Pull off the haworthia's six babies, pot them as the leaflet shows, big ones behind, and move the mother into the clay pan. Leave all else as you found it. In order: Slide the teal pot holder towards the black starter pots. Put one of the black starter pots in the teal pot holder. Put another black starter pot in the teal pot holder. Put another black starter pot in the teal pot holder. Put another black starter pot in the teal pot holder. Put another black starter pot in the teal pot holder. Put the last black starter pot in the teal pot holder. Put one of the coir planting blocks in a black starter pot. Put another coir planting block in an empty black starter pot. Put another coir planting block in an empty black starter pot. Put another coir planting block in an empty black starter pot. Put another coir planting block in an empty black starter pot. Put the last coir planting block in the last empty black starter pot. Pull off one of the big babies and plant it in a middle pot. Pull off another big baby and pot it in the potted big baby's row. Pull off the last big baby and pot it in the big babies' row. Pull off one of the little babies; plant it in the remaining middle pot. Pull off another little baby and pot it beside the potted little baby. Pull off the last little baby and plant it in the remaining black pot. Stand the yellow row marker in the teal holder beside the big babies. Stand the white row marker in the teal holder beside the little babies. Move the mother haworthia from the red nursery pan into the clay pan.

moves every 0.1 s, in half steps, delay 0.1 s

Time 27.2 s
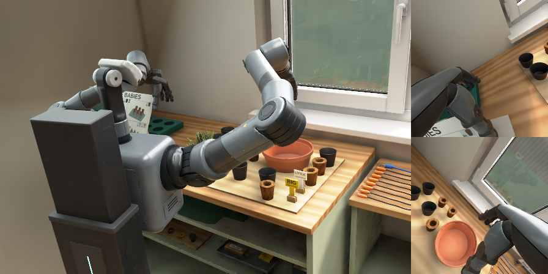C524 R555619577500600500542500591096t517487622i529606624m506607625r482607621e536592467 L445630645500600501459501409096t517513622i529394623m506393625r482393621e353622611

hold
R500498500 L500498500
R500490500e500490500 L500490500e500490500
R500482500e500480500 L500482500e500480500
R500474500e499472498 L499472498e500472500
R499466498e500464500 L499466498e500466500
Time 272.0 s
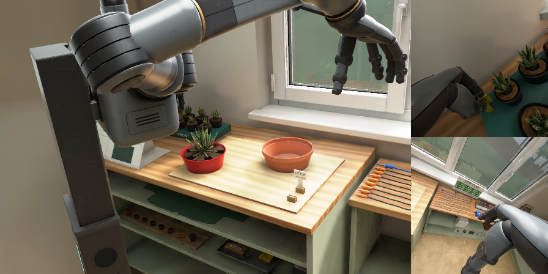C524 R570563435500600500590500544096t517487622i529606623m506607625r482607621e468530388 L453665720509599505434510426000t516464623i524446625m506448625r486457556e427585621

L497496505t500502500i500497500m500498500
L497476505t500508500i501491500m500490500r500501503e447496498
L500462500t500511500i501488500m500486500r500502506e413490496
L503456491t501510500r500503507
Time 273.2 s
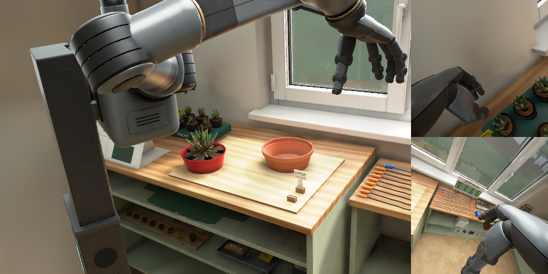C524 R569563436500600500590500544096t517487622i529606623m506607625r482607621e468530388 L472635709507600505432508427026t517475623i525432625m506432625r487460566e401563621

L561478414496504501500
L560484412496506501500
L557488410496506501500
L555492409496506501500
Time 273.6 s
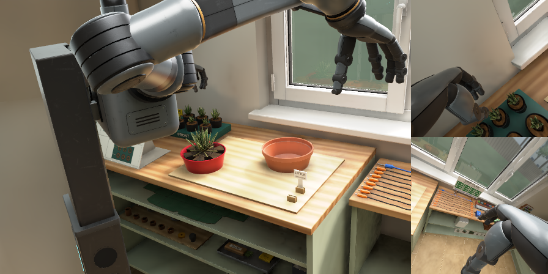C524 R570563435500600500590500544096t517487622i529606623m506607625r482607621e468530388 L485631690506600503429506430026t517475623i525432625m506432625r487460566e398554620

L552494408496506501500
L552496406498506501500
L552496406498504501500
L550498406496502501500
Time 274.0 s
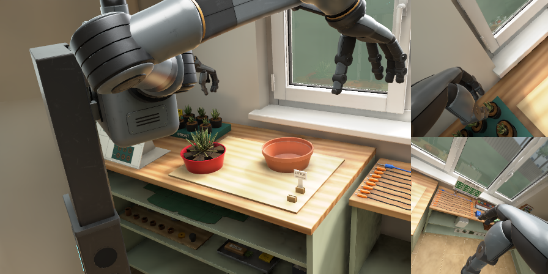C524 R569563436500600500590500544096t517487622i529606623m506607625r482607621e468530388 L496630671505600502427505432026t517475623i525432625m506432625r487460566e397553619

L550498406499502503500
L548502407499500503500
L549502404
L549504404499498503500e530548507
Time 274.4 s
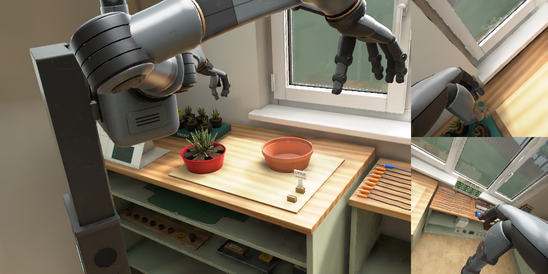C524 R570563436500600500590500544096t517487622i529606623m506607625r482607621e468530388 L506630651504600500427503432026t517475623i525432625m506432625r487460566e398561620

L549504404499494503500
L549502404498494501500
L549504404501494502500
L547504405501492502500
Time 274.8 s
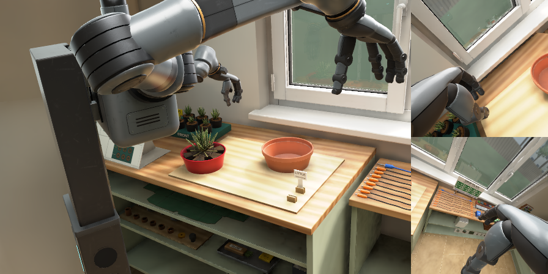C524 R570563436500600500590500544096t517487622i529606623m506607625r482607621e468530388 L517630629503600500429502429026t517475623i525432625m506432625r487460566e406574621

L547504405498492501500
L547506405499492503500
L549508404501492502500
L549508404501494502500e587546476
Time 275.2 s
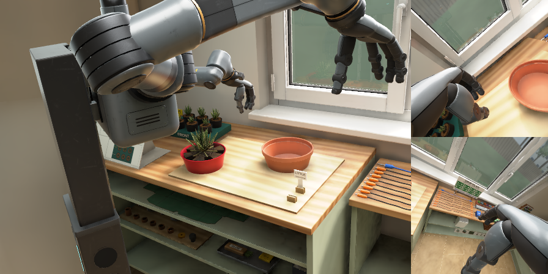C524 R569563436500600500590500544096t517487622i529606623m506607625r482607621e468530388 L528631608501600500434501425026t517475623i525432625m506432625r487460566e422588619

L547508405501494502500e588528478
L547510405e588524472
L546512406498496501500e584528461
L546514406e582528453
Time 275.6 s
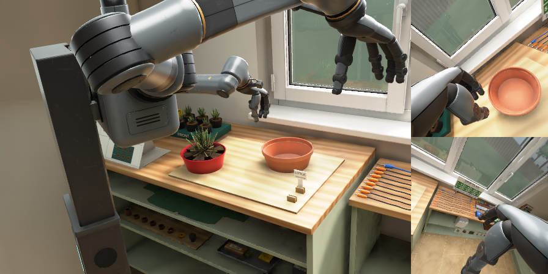C524 R570563436500600500590500544096t517487622i529606623m506607625r482607621e468530388 L540634584500600500438501422026t517475623i525432625m506432625r487460566e446598611

L546514406e578524448
L546518406500500500500e574520443
L544522406e571516440
L544526406e566512437
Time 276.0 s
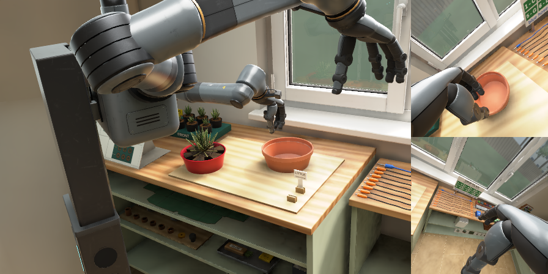C524 R570563435500600500590500544096t517487622i529606623m506607625r482607621e468530388 L549637566500600500439500421026t517475623i525432625m506432625r487460566e459602602

L542528407e560510432
L540530409e553506430
L538534416e548502432
L528532436
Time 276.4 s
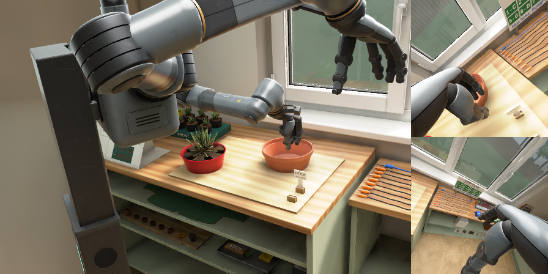C524 R570563435500600500590500544096t517487622i529606623m506607625r482607621e468530388 L558644545500600500438500421026t517475623i525432625m506432625r487460566e473604587

L517530461
L509518482
hold
hold
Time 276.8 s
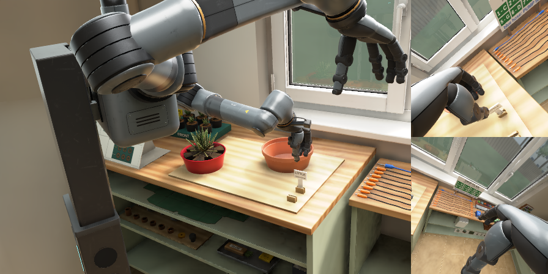C524 R570563435500600500590500544096t517487622i529606623m506607625r482607621e468530388 L562649538500600500438500421026t517475623i525432625m506432625r487460566e478604578

hold
L501514502500498500500t500498500i500503500m500503500
L503528501t500495500i500505500m500506500
L503538503i500505500
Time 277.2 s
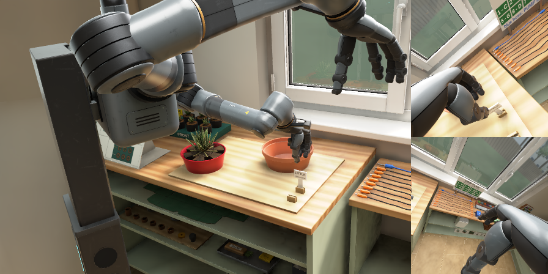C524 R570563435500600500590500544096t517487622i529606623m506607625r482607621e468530388 L562651538500600500439500421024t517474623i525433625m506434625r487460566e477605578

L503542503498500501500t500496500i499505500m500506500
L503546501t500496500i499505500m500506500
L500544500t500496500i499506500m500506500
L498534501t500496500i499506500m500506499e499504496
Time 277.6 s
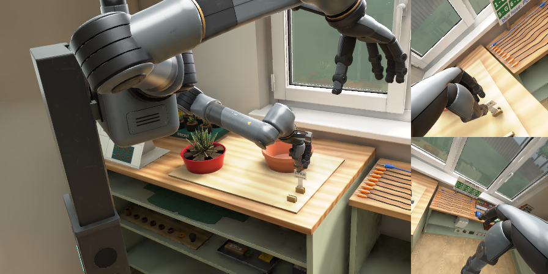C524 R570563436500600500590500544096t517487622i529606623m506607625r482607621e468530388 L563662538500600499439499421010t517468624i525441625m506442625r487460566e476607575

L500524500t500496500i499506500m500506499e502500499
L501512502t500496500i499506500
Lt500496500m500503500
Lt500498499i500502499m500501499
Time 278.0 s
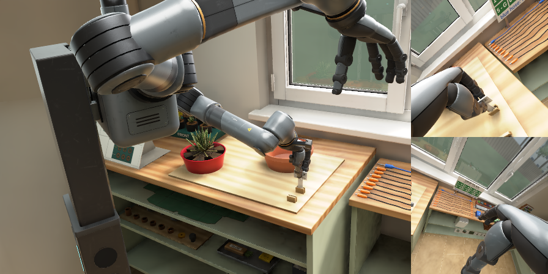C524 R570563435500600500590500544096t517487622i529606623m506607625r482607621e468530388 L563665538500600499439499421001t517464624i524447625m506447625r487460566e476607575

L500498500t500493498i500504498m500503498r500500499
L500482500t501489496i500505497m500505497r500500497
L500462500t501488495i500506497
L499450504t501488496i499506498m500506498r500500497
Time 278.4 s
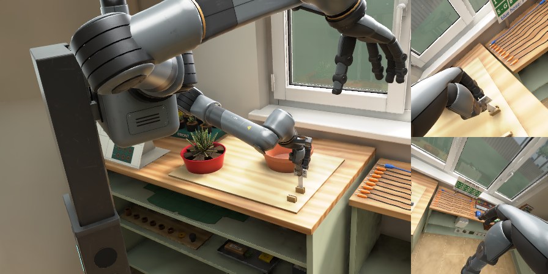C524 R570563435500600500590500544096t517487622i529606623m506607625r482607621e468530388 L563662538500600499439499421000t517463623i524448624m506448624r487460565e476607576

L495446512r500500497
L486450534i499507498
L475460560500500500500m500505497r500500497e472494557
L469466579499502498500e459492570
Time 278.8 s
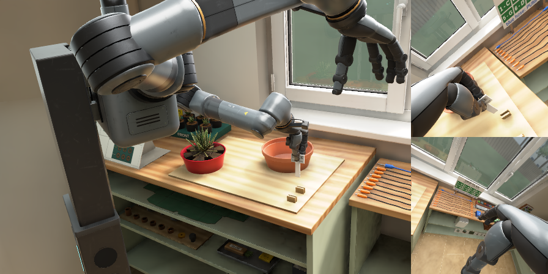C524 R570563435500600500590500544096t517487622i529606623m506607625r482607621e468530388 L561651544500600499439500421000t517463623i524448625m506449624r487460561e475606580

L466464591t502488496m500505497r500499497e448490573
L461468594497504499500e440488574
L458470593497506499500e433484572
L456474592500510500500r500499498e427478567
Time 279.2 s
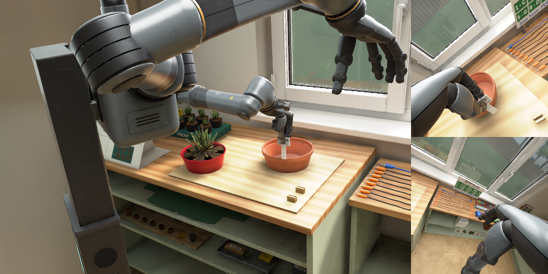C524 R570563436500600500590500544096t517487622i529606623m506607625r482607621e468530388 L553644564502600498437500422000t517463623i524448625m506449624r487459558e464604597

L454476592500512500500e422472565
L452478593500512500500e417466562
L449478592498514501500
L449478592498516501500
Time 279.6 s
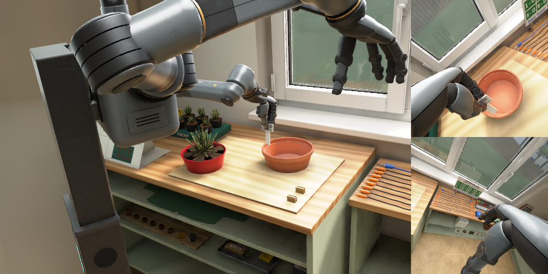C524 R570563435500600500590500544096t517487622i529606623m506607625r482607621e468530388 L542639584502600498430500429000t517463623i524448625m506449624r487458556e447597611

L451480591499516498500
L451480589499518498500e411432537
L449480590498518501500
L449482590498516501500
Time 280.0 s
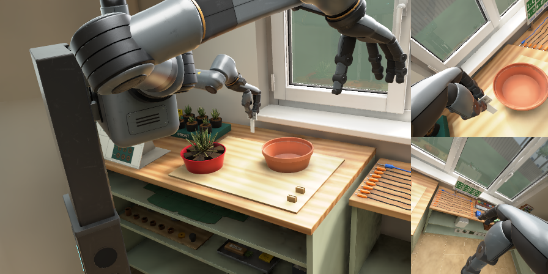C524 R570563436500600500590500544096t517487622i529606623m506607625r482607621e468530388 L531634604502600497421500439000t517463623i524448625m506449624r487458556e426585621

L448482592497516499500
L448482592497514499500
L448482592497512499500
L447482590497510499500e458400492
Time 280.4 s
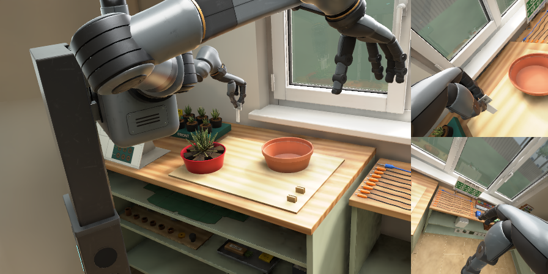C524 R569563436500600500590500544096t517487622i529606623m506607625r482607621e468530388 L519630625502600495414499448000t517463623i524448625m506449624r487458556e410567623

L449482590497506499500e469400489
L448482592497502497500
L448482592497498497500
L447482590497494497500
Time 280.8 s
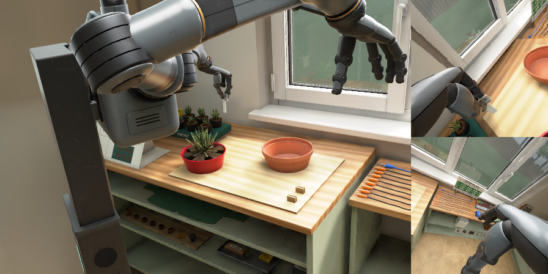C524 R570563436500600500590500544096t517487622i529606623m506607625r482607621e468530388 L508626645504600492412500452000t517463623i524448625m506449624r487458556e403546621

L445484591497490497500
L445486591494486495500
L444488589494484495500
L443488590497482497500
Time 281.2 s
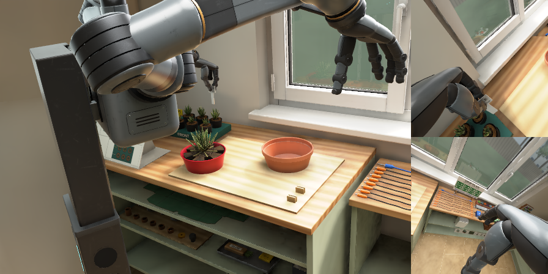C524 R569563435500600500590500544096t517487622i529606623m506607625r482607621e468530388 L496623665508599489416501445000t517463623i524448625m506449624r487458556e402535618

L442488588496480495500
L439490586494480495500
L438492587496480495500
L437496585496480495500
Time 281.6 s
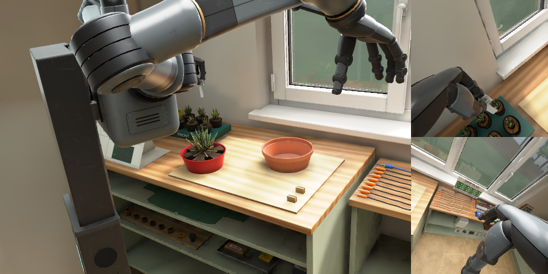C524 R570563435500600500590500544096t517487622i529606623m506607625r482607621e468530388 L483620684513598488426502433000t517463623i524448625m506449624r487458556e402533617

L437500585496482495500
L434504584498482494500
L431510579498484494500
L426520572499486496500
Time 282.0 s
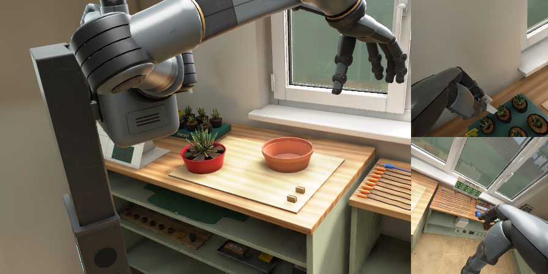C524 R570563436500600500590500544096t517487622i529606623m506607625r482607621e468530388 L469621703520597488436503423000t517463623i524448625m506449624r487458556e402540619

L426530564499488496500
L427544542499490496500
L435558519499494496500
L440572496499496498500
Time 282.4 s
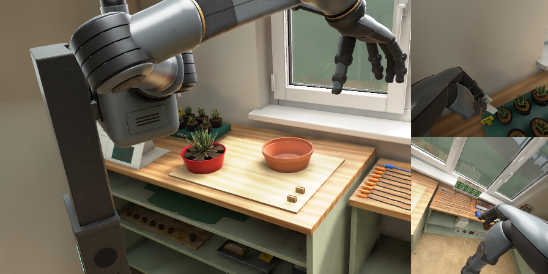C524 R570563436500600500590500544096t517487622i529606623m506607625r482607621e468530388 L453629714524596488442504418000t517463623i524448625m506449624r487458556e403552622

L445582480499496498500
L449584472e470544486
L454580473499498498500e467558483
L466566479e479550486
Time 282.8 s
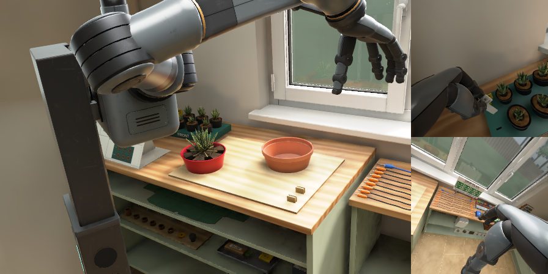C524 R570563435500600500590500544096t517487622i529606623m506607625r482607621e468530388 L440649709526596487444504417000t517463623i524448625m506449624r487458556e397565619

L481546487
L493524492
hold
hold
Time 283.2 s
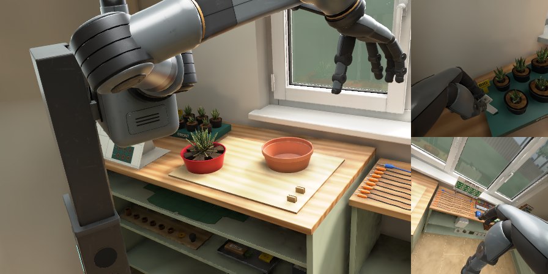C524 R569563436500600500590500544096t517487622i529606623m506607625r482607621e468530388 L437656707526596487444504417000t517463623i524448625m506449624r487458556e396569618

hold
Lt502486495i499508497m500506497r500499500
L501504502504508499500t502481493i499510496m500508496
L499508503507514496500
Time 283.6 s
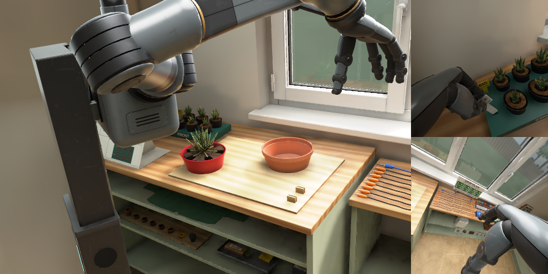C524 R569563435500600500590500544096t517487622i529606623m506607625r482607621e468530388 L437656707526596488444505418000t517463623i524448625m506449624r486457556e396569618

L496512501507516496500t502480492i499511495m500509495
L498510501
L501510502
L503510503t503481493
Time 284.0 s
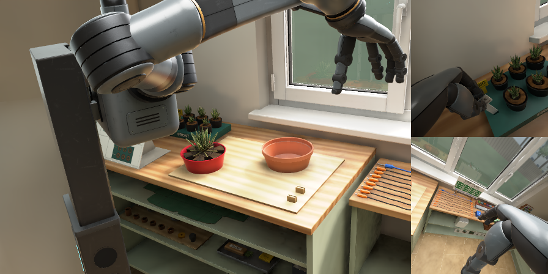C524 R569563436500600500590500544096t517487622i529606623m506607625r482607621e468530388 L437658708527596489437509423000t517462623i524448625m506449624r486457556e398574618

L501510504
L501510504
L501510504503500501500
L504506499506500506500
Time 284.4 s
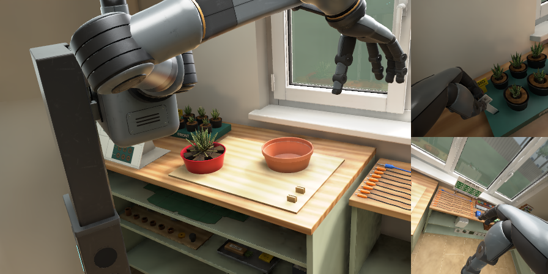C524 R570563436500600500590500544096t517487622i529606623m506607625r482607621e468530388 L437660708527596489437509423000t517462623i524448625m506449624r486457556e401577618

L505502494509500514500
L506500492511500515500
L510502491511500513500
L510504491510500512500
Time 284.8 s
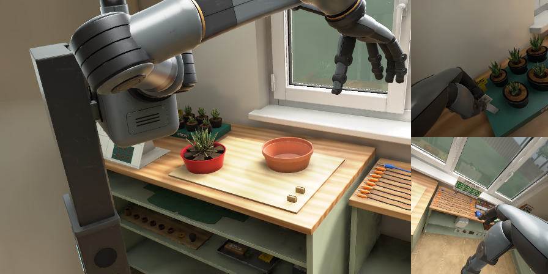C524 R569563435500600500590500544096t517487622i529606623m506607625r482607621e468530388 L438661708518598496436509424000t517462623i524448625m506449624r486457556e397573618

L510504493508500512500
L508506493508500512500
L510506493508500512500
L510506493508500512500
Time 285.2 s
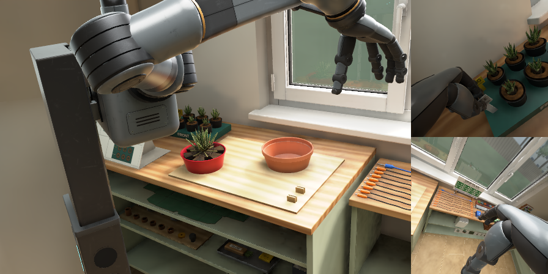C524 R569563436500600500590500544096t517487622i529606623m506607625r482607621e468530388 L440662706508600503435508424000t517462623i524448625m506449624r486457556e396565619

L506506494507500508500
L501510497
L500512500
L500512500
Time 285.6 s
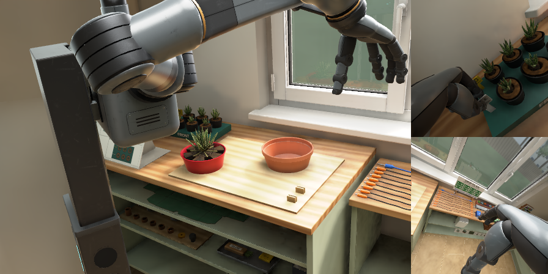C524 R570563435500600500590500544096t517487622i529606623m506607625r482607621e468530388 L441664705505600506435507425000t517462623i524448625m506449624r486457556e398563620

L498510501
L500508500
hold
L497506499
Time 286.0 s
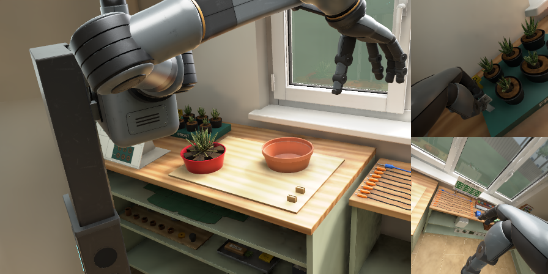C524 R570563435500600500590500544096t517487622i529606623m506607625r482607621e468530388 L441665705505600506435508425000t517462623i524448625m506449624r486457556e398564620

hold
hold
L499508498t501490497i500505498m500505498
Lt500501500i500501500m500501500
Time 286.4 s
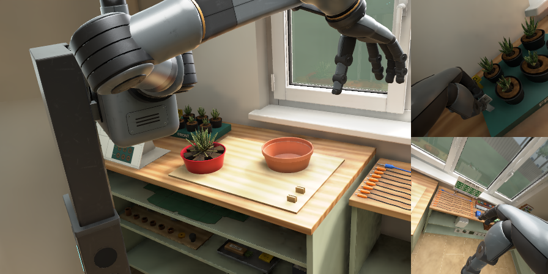C524 R569563435500600500590500544096t517487622i529606623m506607625r482607621e468530388 L441665705505600506435508425000t517462623i524448625m506449624r486457556e398565620

L497510499i500499500m500499500
Lt500502500i500499500m500498500
L499504503t500501500i500498500m500497500
Lt500502500i500497500m500497500
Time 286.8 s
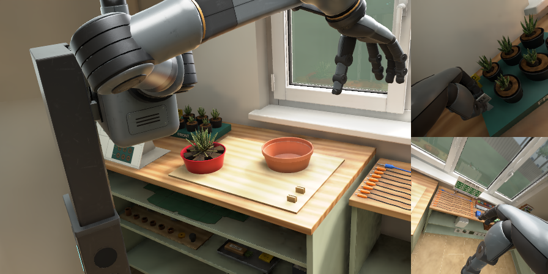C524 R570563436500600500590500544096t517487622i529606623m506607625r482607621e468530388 L441666705505600506435507425002t517465623i524446625m506447624r486457556e398565619

Lt500508500i501490500m500490500r500501504
L501498497t500513500i501484500m500485500r500503506
Lt500517500i502482500m500481500r500503507
Lt500514500i501485500m500485500r500501505
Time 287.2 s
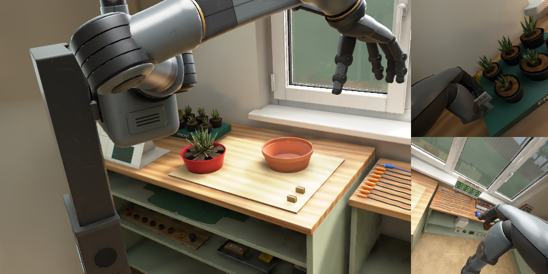C524 R570563435500600500590500544096t517487622i529606623m506607625r482607621e468530388 L441666705505600506435508425029t517477624i526431625m506432624r487460562e398565620

Lt500507500r500500504
R500496500 L500494500
R500482500e500482500 L500482500r500500502e503480501
R500466500e500464500 L500466500e503464501
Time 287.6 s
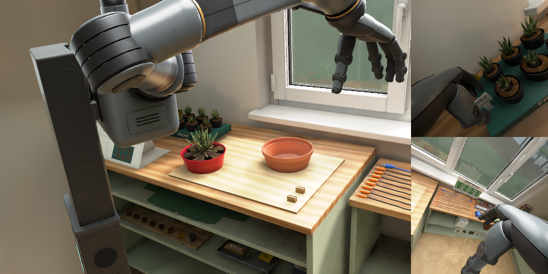C524 R569563436500600500590500544096t517487622i529606623m506607625r482607621e468530388 L441665705505600506435507425045t517484623i526422625m506423624r487460566e398565620

R500456500e500456500 L500454500e500454500
R499448498e502458499 L499448498e498448501
R499450498e502460499 L500450500e500450500
R500458500e500460500 L500456500e500458500
